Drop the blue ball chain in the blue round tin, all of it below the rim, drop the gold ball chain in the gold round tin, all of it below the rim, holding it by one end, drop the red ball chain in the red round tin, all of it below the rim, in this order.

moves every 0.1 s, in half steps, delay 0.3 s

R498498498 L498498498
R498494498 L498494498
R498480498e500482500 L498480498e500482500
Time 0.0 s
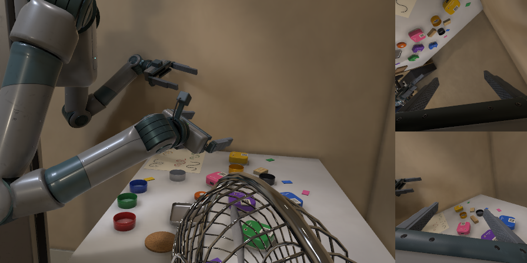C515 R513555473546515588578540452128e406576394 L491532579585516451551461577128e372575590

R498462500e500464500 L498462500e500464500
R498442500e502448500 L498442500e502446502
R498430500e506442498 L498430498e504438508
R498430498e506442498 L498430498e502438508
R500436498e502442500 L498436498e500440504
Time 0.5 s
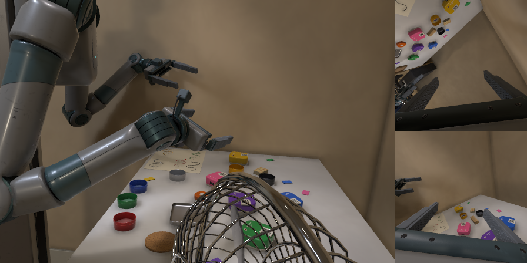C515 R513552473546515588578540452128e406575394 L491529579585516451551461577128e372573590

R498440498e500442500 L498438498e500442500
R498444500e498442502 L498444498e498444496
R498456500e492444502 L498456498e496448488
Re492462502
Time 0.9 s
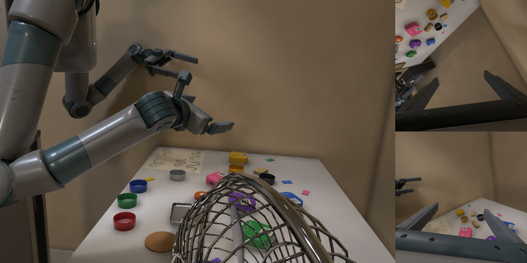C515 R513542473546515587578540452128e407566394 L491519579585516451551461577128e373564591

hold
hold
hold
R498498498 L506506490502494490497
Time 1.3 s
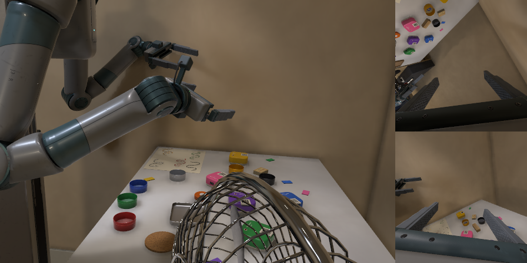C515 R513535474546515588578540452128e406557394 L491512579585516450551461577128e372555590

L515520479505486480489
L528542459513478467500
L540560442524472459486
L555586426544480458500
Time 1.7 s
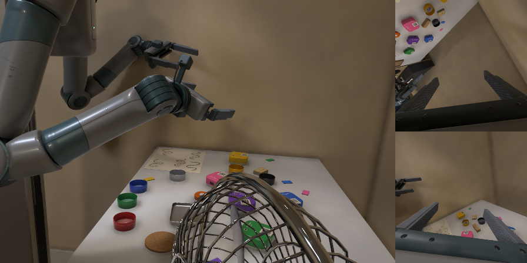C515 R513535474546515587578540452128e406556394 L491512579586515451551461577125e372555589

L567608415565492462485
L575626415585510471500e520512445
L579638419599524480486
L577638429608536490500
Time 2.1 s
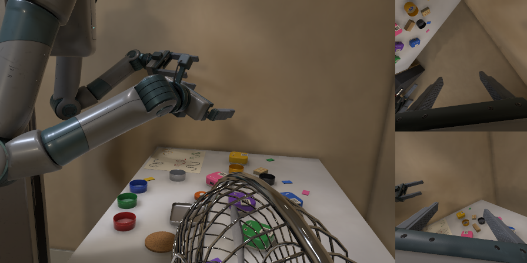C515 R513535473546515587578540452128e406556394 L497520572593502462533444577103e370562563

L576636439610542498485
L572632449610548504500
L571630459610552508486
L569626467609556514500e635478617
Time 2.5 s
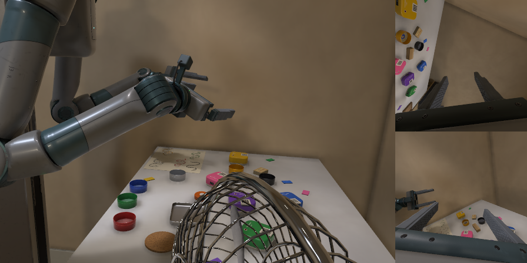C515 R513535473546515588578540452128e406556394 L509540559590509457527412539074e374563559

L567624475607560520486e654470606
L565618484601562526500
L564614490599564530488
L560606496593568536500
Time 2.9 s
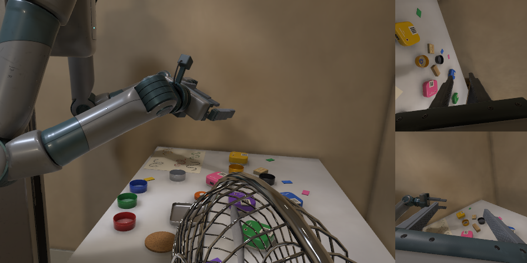C515 R513535473546515587578540452128e406556394 L521561551577538449531408477045e390562576

L556598502592570541500
L552588506586572545500
L548578510580572549500
L541562512570566547500
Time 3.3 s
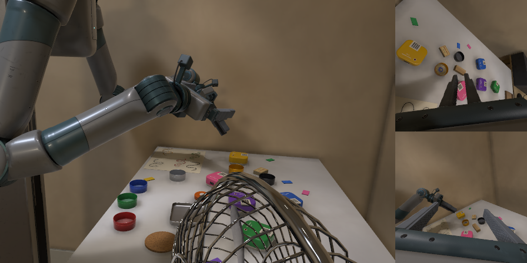C515 R513535473546515587578540452128e406556394 L532580548552574457524439425019e417556589

L533546513560556542500
L523528513543542532500
L514516509531530523500
L506508508
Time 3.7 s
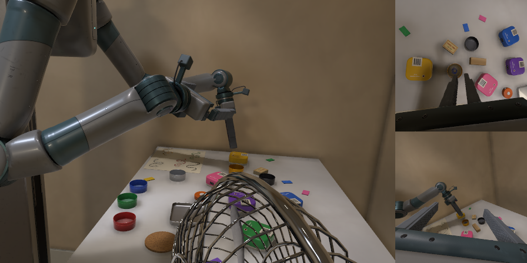C515 R513535473546515587578540452128e406556394 L540594548518597481499481402019e449542589

hold
hold
hold
hold
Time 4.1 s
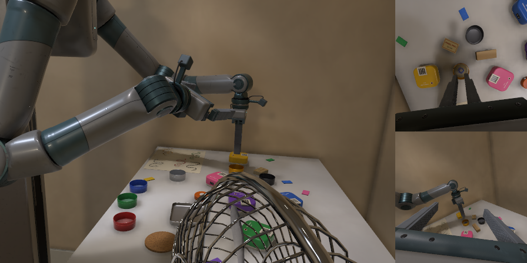C515 R513535473546515588578540452128e406556394 L543598550501600499481499402019e464534582

hold
hold
L496496498
hold
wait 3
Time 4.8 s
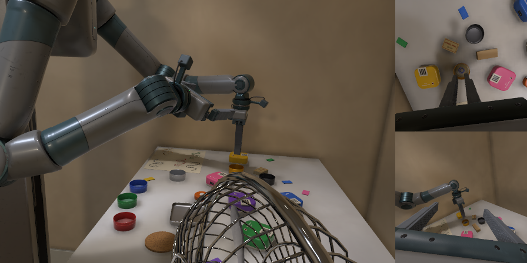C515 R513535473546515588578540452128e406556394 L543598550500600500480500402019e465534582

L498506500
L498516500
L498534500500502500500
L498550500
L498562498
L498564500
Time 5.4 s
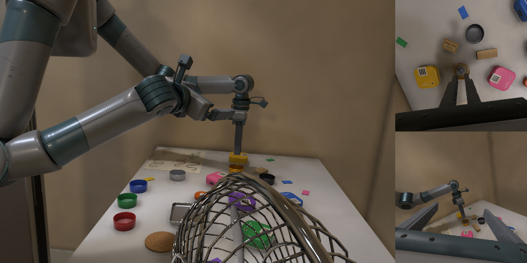C515 R513535473546515588578540452128e406556394 L543599550500600500480500402019e464534582

L498554500500500498500
L498540500500500498505
L498526500
L498520500
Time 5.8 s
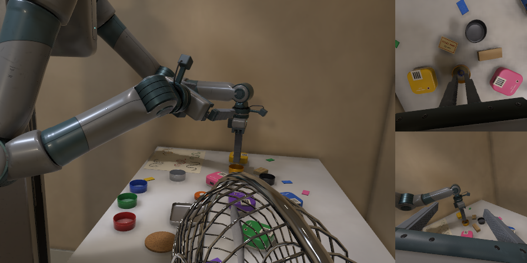C515 R513535473546515588578540452128e406556394 L543607550499600500479500402019e464535579

L498516500
L498514500
L498514500
L498514500
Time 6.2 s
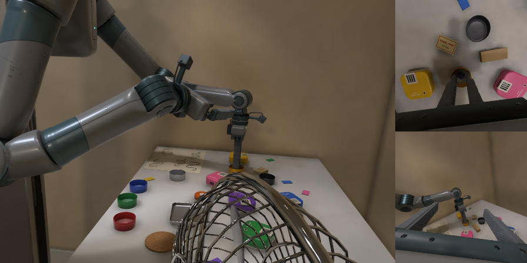C515 R513535473546515588578540452128e406556394 L543613550500600500479500402024e463536577

L498514502
L498514502
hold
hold
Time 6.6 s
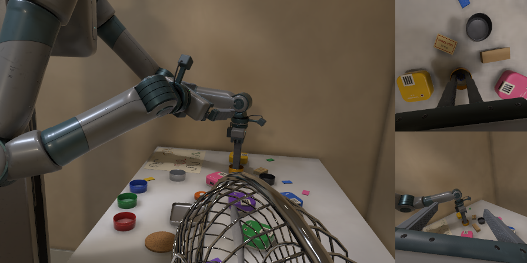C515 R513535473546515588578540452128e406556394 L543616549500600500479500402024e463537577

hold
hold
hold
hold
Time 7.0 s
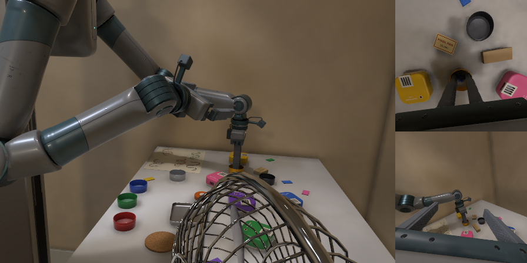C515 R513535473546515588578540452128e406556394 L543617550500600500479501402024e463537576

L498502500500500500476
hold
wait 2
L496504500
L496502500
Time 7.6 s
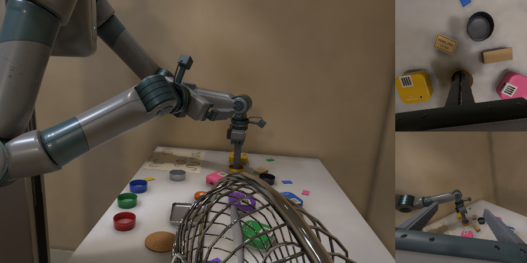C515 R513535473546515588578540452128e406556394 L544617550500600501480501402004e463537576

L496500500
L496492500
L496482500
L496460500
L498432500500500498500
